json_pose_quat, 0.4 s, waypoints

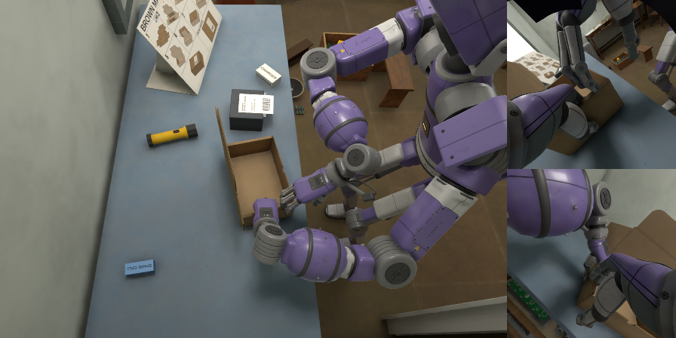R 403 207 97, 9 2 -100, 97 23 9, 70, tips 15 5 125, 21 89 126, 4 89 125, -13 89 122. L 493 220 29, 0 -9 -100, 1 100 -9, 3, tips 17 -43 122, 21 -63 124, 4 -59 126, -12 -58 120. Base. Camera 576 529 948, -4 -46 -89, -100 3 4
{"right": {"position": [0.403, 0.207, 0.097], "rotation": [0.029, 0.621, 0.783, 0.036], "gripper": 0.070, "thumb": [0.015, 0.005, 0.125], "index": [0.021, 0.089, 0.126], "middle": [0.004, 0.089, 0.125], "ring": [-0.013, 0.089, 0.122]}, "left": {"position": [0.493, 0.220, 0.029], "rotation": [0.000, 0.005, 0.999, -0.045], "gripper": 0.003, "thumb": [0.017, -0.043, 0.122], "index": [0.021, -0.063, 0.124], "middle": [0.004, -0.059, 0.126], "ring": [-0.012, -0.058, 0.120]}, "base": [0.000, 0.000, 0.000]}

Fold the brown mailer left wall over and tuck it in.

{"right": {"position": [0.403, 0.203, 0.083], "rotation": [0.028, 0.613, 0.788, 0.035], "index": [0.021, 0.090, 0.126], "middle": [0.004, 0.090, 0.125], "ring": [-0.013, 0.090, 0.122]}, "left": {"position": [0.493, 0.220, 0.028], "rotation": [0.000, 0.005, 0.999, -0.043], "gripper": 0.000, "thumb": [0.015, -0.074, 0.103], "index": [0.021, -0.047, 0.119], "middle": [0.004, -0.045, 0.119], "ring": [-0.012, -0.057, 0.120]}}
